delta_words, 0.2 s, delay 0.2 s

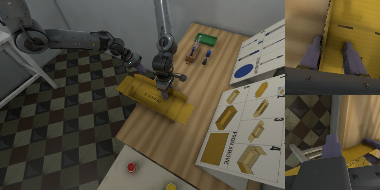R -14 610 556, 63 76 -13, 75 -65 -15, 0. L 114 628 408, 22 97 -10, -51 3 -86, 43. Base. Camera 1445, -3 84 54, 100 4 0

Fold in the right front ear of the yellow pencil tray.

R left 48 near 34 tipaway 0 L left 1 down 8 away 2 tipaway 1 open 1 B500500500
